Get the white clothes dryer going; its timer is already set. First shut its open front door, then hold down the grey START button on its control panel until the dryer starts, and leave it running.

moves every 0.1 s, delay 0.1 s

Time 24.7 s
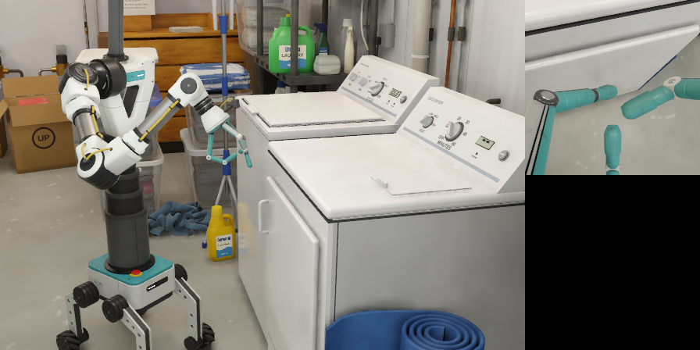C519 R487645698559580487452521415008t500500700i514508646m487508646e379643682

R502457445500513500500e499458479
R502457445499513500500
R503457444499512500500
R504457445500512500500e503461488
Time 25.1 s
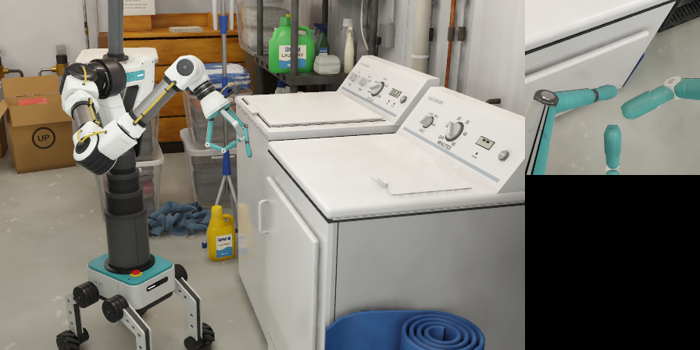C519 R488631678556580479440521423008t500500700i514508646m487508646e380629675

R504457445500512500500e502457488
R504457445500513500500
R504457444499513500500
R504458444499513500500
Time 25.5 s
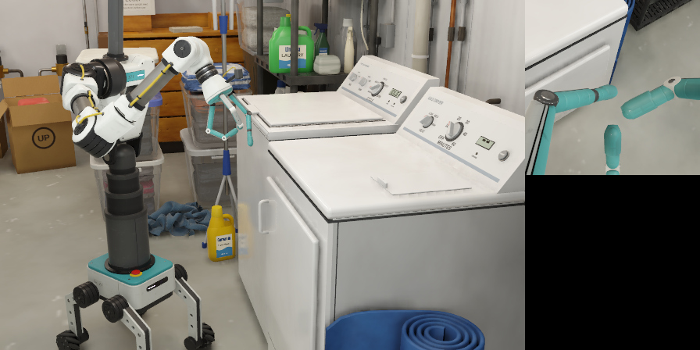C519 R489617658552581471429521433008t500500700i514508646m487508646e382615671

R504459446499512500500
R504461450499511500500
R504467459499509500500
R503475470499507500500e505471501
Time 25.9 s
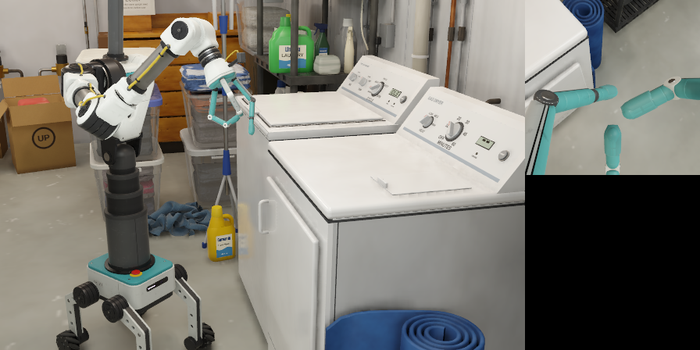C519 R490606641547581465421521442008t500500700i514508646m487508646e386602671

R501485483e500480499
hold
R499496498
hold
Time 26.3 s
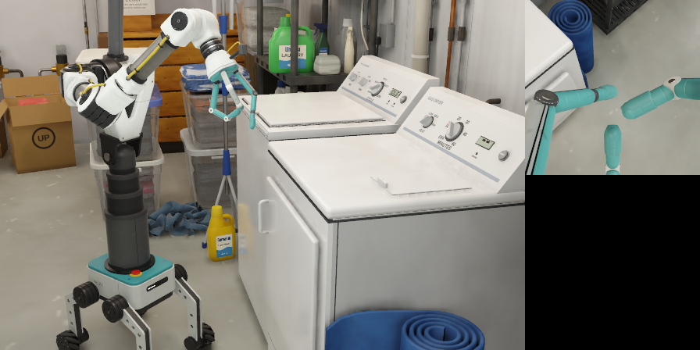C519 R491600633545581462418520447008t500500700i514508646m487508646e388594671

hold
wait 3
R500498504
R500497504
hold
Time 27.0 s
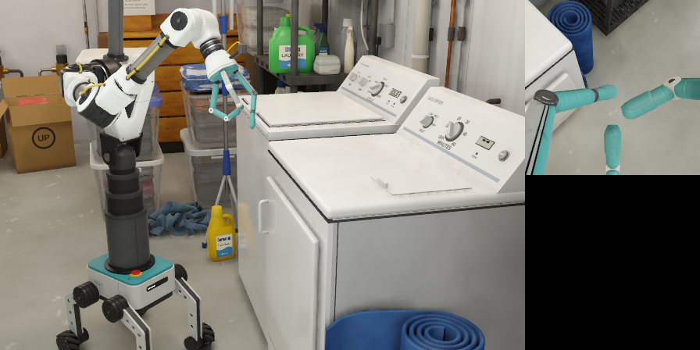C519 R491599632545581462418520447008t500500700i514508646m487508646e387594671

hold
hold
hold
B502497503
B507492509
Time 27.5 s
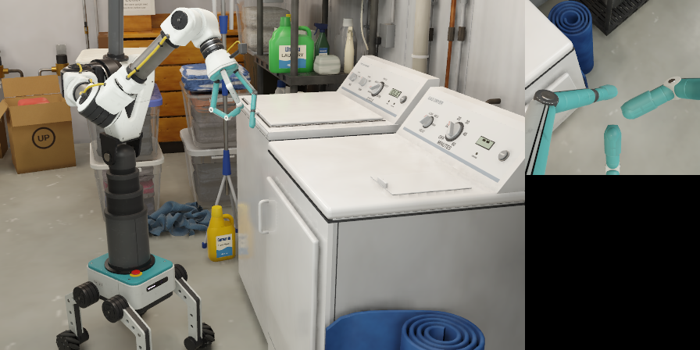C519 R491599633545581462418520447008t500500700i514508646m487508646e387594671

B512486517
B518481524
B523475530
B528470536
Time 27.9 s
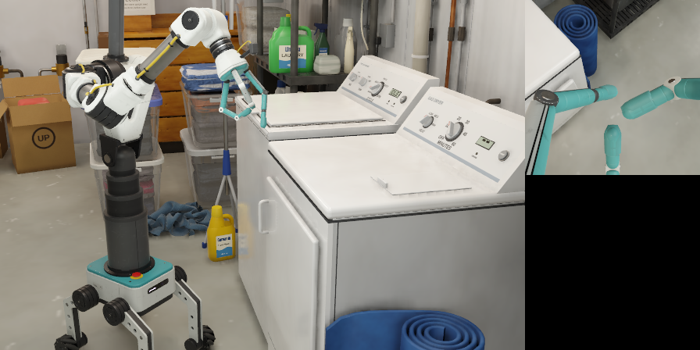C519 R500599632547581464421520443008t500500700i514508646m487508646e394594665

B532466542
B537463547
B541459552
B544456556
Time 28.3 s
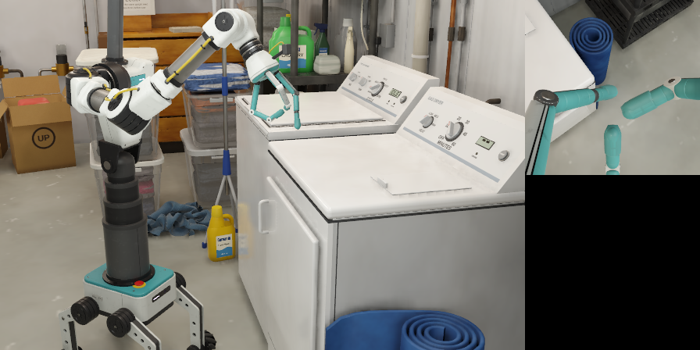C519 R523599630551581470428521433008t500500700i514508646m487508646e414594650

B546454559
B548452561
B549451563
B550450564
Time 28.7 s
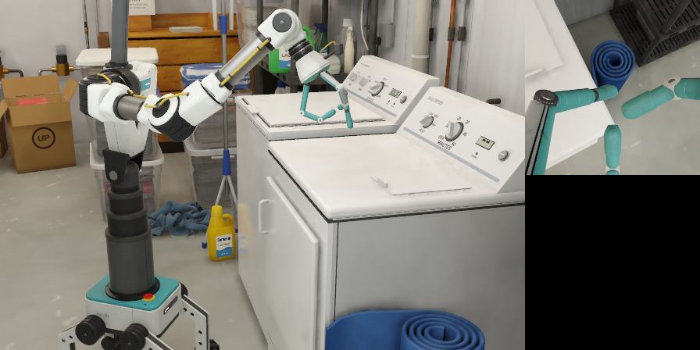C519 R557599632555581480441521422008t500500700i514508646m487508646e447594633

B551450564
B550450563
B548451562
B546453559
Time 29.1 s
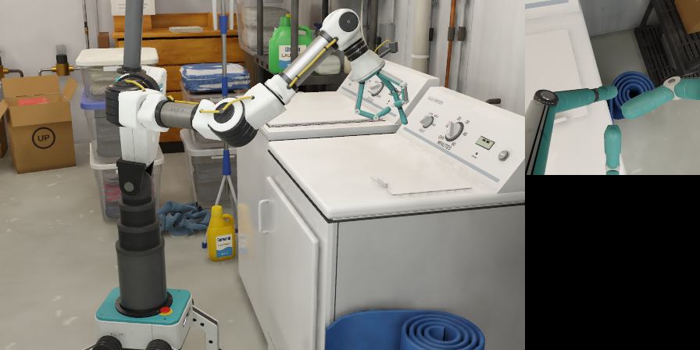C519 R593599642558581491457520412008t500500700i514508646m487508646e485594622

B544456556
B541459552
B537462548
B533466543
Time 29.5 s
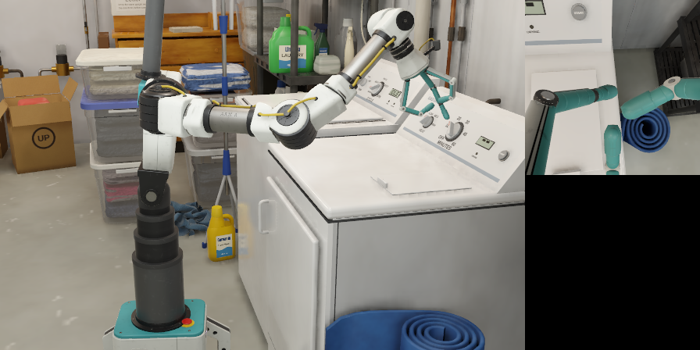C519 R620599655559581500471520406008t500500700i514508646m487508646e520594618

B528471537
B523475531
B518480524
B513486517
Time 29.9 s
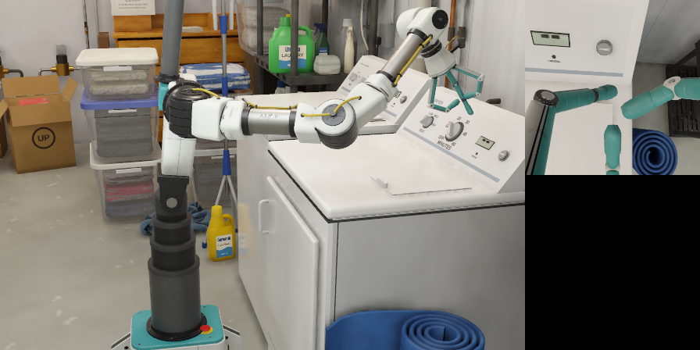C519 R641599669558581508484520403008t500500700i514508646m487508646e543594619

B508492510
hold
hold
hold
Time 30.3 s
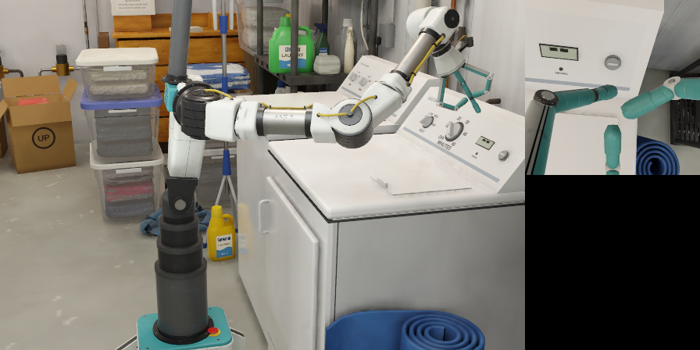C519 R647599673558581510488520403008t500500700i514508646m487508646e551594620

hold
hold
hold
hold
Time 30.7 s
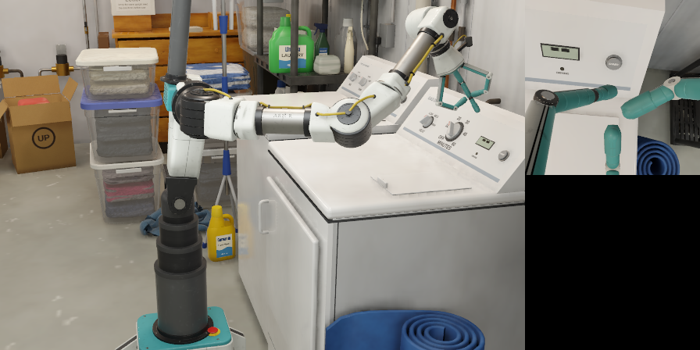C519 R646599674558581509488520403008t500500700i514508646m487508646e550594619

hold
hold
R503511500
R509525501
R518542501
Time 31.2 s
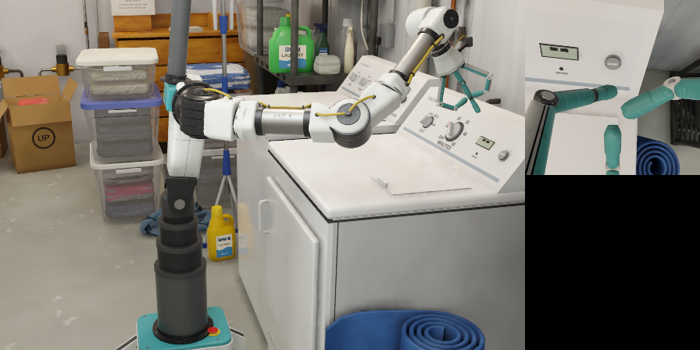C519 R646599673558581510488520403008t500500700i514508646m487508646e550594619

R525553502
R530555504
R532553505
R530542506
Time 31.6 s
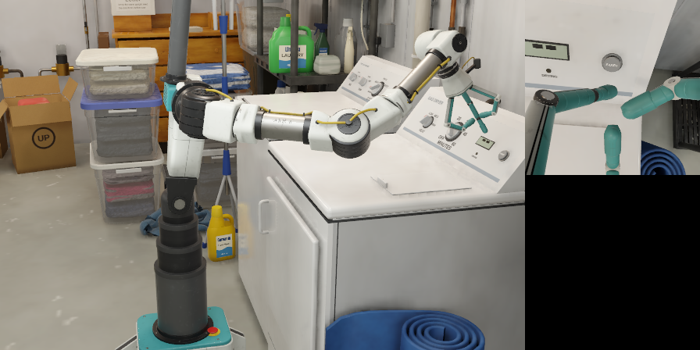C519 R654616674558581509487520403008t500500700i514508646m487508646e550601620

R526531506
R520520505
R515513504
R511509503
